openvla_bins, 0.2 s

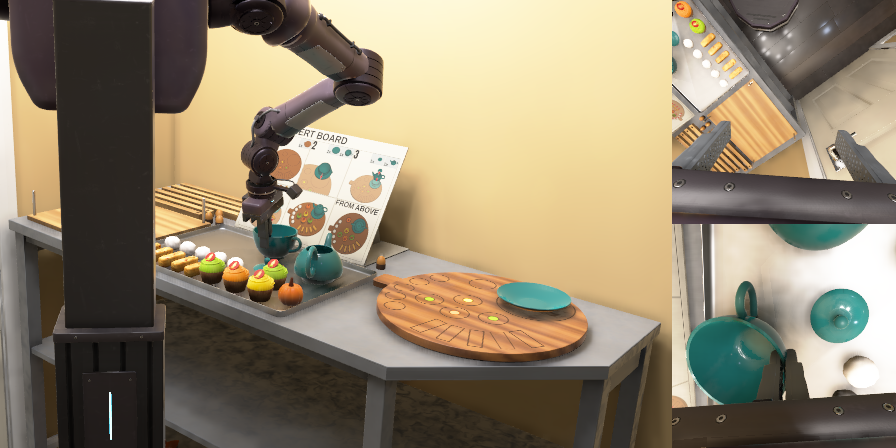R -161 40 1955, 3 89 45, -40 42 -81, 3. L -614 -488 1756, -6 96 29, -99 -1 -17, 110. Base. Camera 665, 5 -96 -29

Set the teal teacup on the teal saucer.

129 111 123 128 128 128 1 128 128 128 128 128 128 255 128 128 128
